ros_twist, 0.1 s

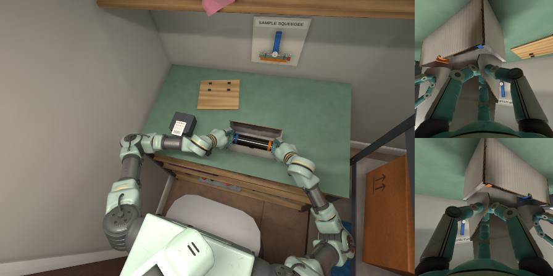R 551 -146 139, 62 38 -69, -19 92 33, 0, tips 0 -9 145, 6 5 146, -6 5 146. L 540 73 139, 65 -32 -69, 11 94 -33, 1, tips 0 10 145, 5 -5 146, -6 -5 146. Base. Camera 136 -98 1040, 35 27 -89, 33 -93 -15

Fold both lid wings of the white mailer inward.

right_twist: {linear: {x: 0.000, y: 0.000, z: 0.000}, angular: {x: 0.00, y: 0.00, z: 0.00}}
right_gripper: {position: 0.000}
right_thumb: {thumb_x: 0.000, thumb_y: 0.000, thumb_z: 0.000}
right_index: {index_x: 0.000, index_y: 0.000, index_z: 0.000}
right_middle: {middle_x: 0.000, middle_y: 0.000, middle_z: 0.000}
left_twist: {linear: {x: 0.000, y: 0.000, z: 0.000}, angular: {x: 0.00, y: 0.00, z: 0.00}}
left_gripper: {position: 0.017}
left_thumb: {thumb_x: 0.000, thumb_y: 0.096, thumb_z: 0.020}
left_index: {index_x: 0.105, index_y: -0.061, index_z: 0.029}
left_middle: {middle_x: -0.107, middle_y: -0.061, middle_z: 0.029}
cmd_vel: {linear: {x: 0.000, y: 0.000}, angular: {z: 0.00}}
